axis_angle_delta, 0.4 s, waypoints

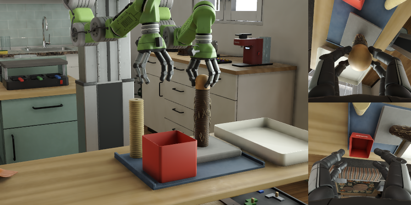R 631 -144 324, 14 2 -99, -9 100 1, 70, tips 18 -43 147, 18 43 147, -18 43 147, -18 -43 147. L 591 85 281, 0 0 -100, -94 -33 0, 37, tips 19 27 146, 18 -26 146, -18 -26 146, -18 27 147. Base. Camera 1865 -860 556, -85 49 -22, 50 87 -1

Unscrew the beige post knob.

right position: 0.0 0.0 0.0; gripper: 7.0; thumb: 0.0 0.0 0.0; index: 0.0 0.0 0.0; middle: 0.0 0.0 0.0; ring: 0.0 -0.1 0.0
left position: 0.0 0.0 -0.1; rotation: 0.00 0.00 -1.00 18.7; gripper: 4.6; thumb: 0.0 0.5 0.0; index: 0.0 -0.6 0.0; middle: 0.0 -0.7 0.0; ring: 0.0 0.6 0.0
base: 0.0 0.0 0.0
